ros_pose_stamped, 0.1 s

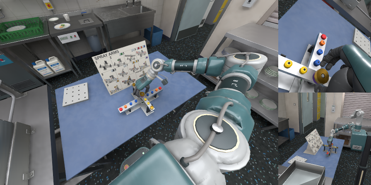R 400 -272 123, 0 0 -100, 20 98 0, 40, tips 15 19 124, 24 74 125, 6 75 125, -10 41 65, -21 39 59. Base. Head -35 54. Camera 112 -48 651, 48 -33 -81, -57 -82 0
pose: {position: {x: 0.4003, y: -0.2721, z: 0.1232}, orientation: {x: -0.099, y: -0.995, z: 0.001, w: 0.001}}
gripper: {position: 0.0402}
thumb: {thumb_x: 0.0145, thumb_y: 0.0191, thumb_z: 0.1240}
index: {index_x: 0.0240, index_y: 0.0740, index_z: 0.1248}
middle: {middle_x: 0.0060, middle_y: 0.0746, middle_z: 0.1249}
ring: {ring_x: -0.0102, ring_y: 0.0409, ring_z: 0.0647}
little: {little_x: -0.0211, little_y: 0.0386, little_z: 0.0586}
base: {forward: 0.0000, left: 0.0000, turn_left: 0.000}
head: {pan: -0.607, tilt: 0.949}

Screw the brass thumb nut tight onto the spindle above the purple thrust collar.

pose: {position: {x: 0.4006, y: -0.2713, z: 0.1235}, orientation: {x: 0.131, y: -0.991, z: 0.001, w: 0.001}}
gripper: {position: 0.0401}
thumb: {thumb_x: 0.0146, thumb_y: 0.0195, thumb_z: 0.1239}
index: {index_x: 0.0240, index_y: 0.0741, index_z: 0.1248}
middle: {middle_x: 0.0060, middle_y: 0.0749, middle_z: 0.1249}
ring: {ring_x: -0.0102, ring_y: 0.0399, ring_z: 0.0658}
little: {little_x: -0.0206, little_y: 0.0387, little_z: 0.0588}
base: {forward: 0.0001, left: 0.0001, turn_left: 0.000}
